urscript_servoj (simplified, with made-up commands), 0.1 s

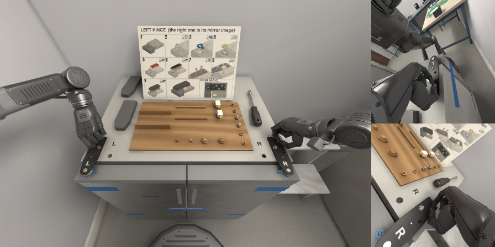R joints 100 86 -106 119 76 -41 13, 437 -342 7, 3 2 -100, 91 41 3, 0, tips 17 35 106, 19 55 108, 6 45 63, -10 42 56, -22 42 51. L joints 99 50 -106 75 124 -105 -134, 434 329 6, -4 -2 -100, 93 37 -4, 0, tips 17 -36 106, 18 -56 108, 7 -45 63, -10 -42 56, -21 -41 51. Torso joints 224. Base. Head 0 43. Camera 128 -1 467, 65 0 -76, 0 -100 0
right: servoj([1.7453, 1.5038, -1.8455, 2.0786, 1.3246, -0.7170, 0.2347])
right: rq_move(255)
right: set_thumb([0.017, 0.035, 0.106])
right: set_index([0.019, 0.055, 0.108])
right: set_middle([0.006, 0.045, 0.063])
right: set_ring([-0.010, 0.042, 0.056])
right: set_little([-0.022, 0.042, 0.051])
left: servoj([1.7285, 0.8698, -1.8584, 1.3147, 2.1602, -1.8255, -2.3320])
left: rq_move(255)
left: set_thumb([0.017, -0.036, 0.106])
left: set_index([0.018, -0.056, 0.108])
left: set_middle([0.007, -0.045, 0.063])
left: set_ring([-0.010, -0.042, 0.056])
left: set_little([-0.021, -0.041, 0.051])
set_torso([0.224])
set_base([0.000, 0.000, 0.0000])
set_head([0.0014, 0.7515])

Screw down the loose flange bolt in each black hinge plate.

right: servoj([1.7166, 1.4867, -1.8331, 2.1885, 0.9476, -0.8643, 0.8380])
right: set_thumb([0.018, 0.043, 0.102])
right: set_index([0.021, 0.046, 0.103])
right: set_middle([0.006, 0.044, 0.064])
right: set_ring([-0.011, 0.042, 0.056])
left: servoj([1.7362, 0.8152, -1.8702, 1.3480, 2.0409, -1.9146, -2.5512])
left: set_thumb([0.018, -0.044, 0.102])
left: set_index([0.020, -0.048, 0.103])
left: set_little([-0.021, -0.041, 0.052])
